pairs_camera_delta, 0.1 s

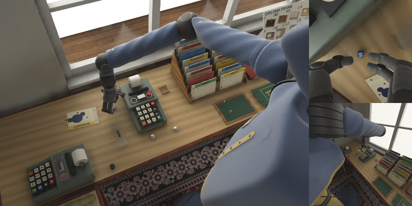R -243 16 1555, -3 54 84, -31 79 -52, 35, tips 0 -29 158, 15 28 160, -15 28 160. Base. Camera 1357, 3 -54 -84

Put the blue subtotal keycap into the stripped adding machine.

position x=-2 y=+9 z=+12 rotation rx=-0.1 ry=+0.3 rz=+0.4 grip=-11 thumb thumb_x=+0 thumb_y=+6 thumb_z=+0 index index_x=+0 index_y=-5 index_z=+0 middle middle_x=+0 middle_y=-5 middle_z=+0 | base forward=+0 left=+0 turn_left=+0.0
